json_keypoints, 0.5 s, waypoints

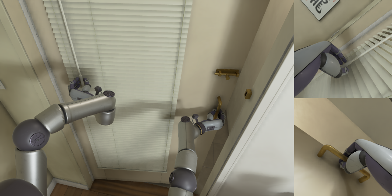R 868 -212 1002, 100 4 -1, 4 -100 1, 0, tips 16 49 133, 23 57 136, 5 54 137, -12 56 134. L 577 424 1192, 84 54 -1, 54 -84 0, 19, tips 16 -34 137, 24 -68 138, 6 -69 138, -13 -70 134. Camera 39 -173 1776, 66 31 -68, 43 -90 1
{"right": {"points": [748.2, -217.3, 1003.0, 867.6, -201.9, 1001.9, 868.5, -221.9, 1002.1], "thumb": [15.6, 48.9, 132.8], "index": [22.9, 56.7, 136.3], "middle": [5.5, 54.3, 136.9], "ring": [-12.2, 56.2, 133.6]}, "left": {"points": [475.9, 358.7, 1193.1, 587.3, 407.3, 1192.3, 566.4, 439.8, 1192.1], "thumb": [16.3, -33.8, 136.6], "index": [24.0, -68.4, 137.9], "middle": [5.5, -69.2, 137.8], "ring": [-13.5, -70.1, 133.5]}}

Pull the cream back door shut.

{"right": {"points": [748.1, -217.9, 1003.0, 867.5, -202.5, 1001.9, 868.4, -222.5, 1002.1], "thumb": [15.7, 41.5, 134.8], "index": [22.9, 60.1, 138.3], "middle": [5.5, 55.6, 138.3], "ring": [-12.0, 56.3, 133.7]}, "left": {"points": [476.7, 359.6, 1193.0, 585.6, 412.1, 1192.3, 570.1, 436.4, 1192.2], "thumb": [16.3, -38.7, 136.6], "index": [24.0, -63.5, 137.9], "middle": [5.5, -64.2, 137.8], "ring": [-13.5, -66.1, 133.5]}}
